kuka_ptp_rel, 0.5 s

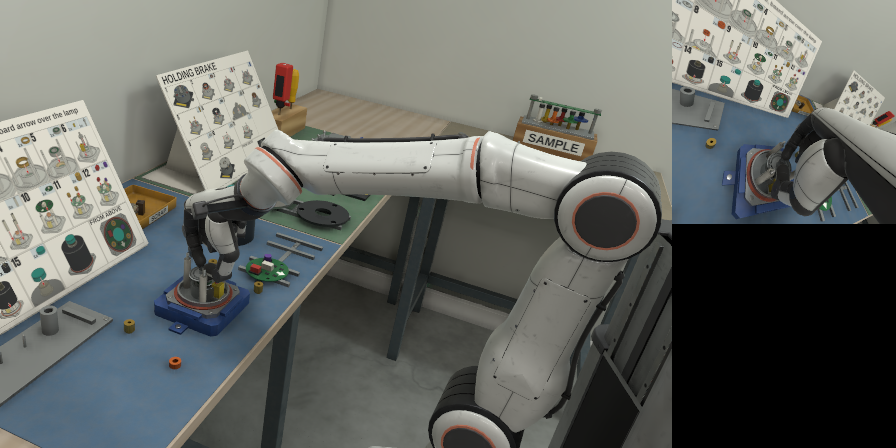R joints 27 -15 122 -37 44 29, 483 -264 927, 5 -5 -100, 61 -79 7, 1, tips 24 49 154, 26 81 157, 9 62 98, -14 58 88, -30 57 80. Torso joints 315. Base. Camera 355 604 1489, -8 -89 -45, -99 2 14

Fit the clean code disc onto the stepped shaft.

PTP_REL {A1 0.01, A2 0.23, A3 0.68, A4 -0.24, A5 -0.97, A6 0.92}
GRIP(0.6)
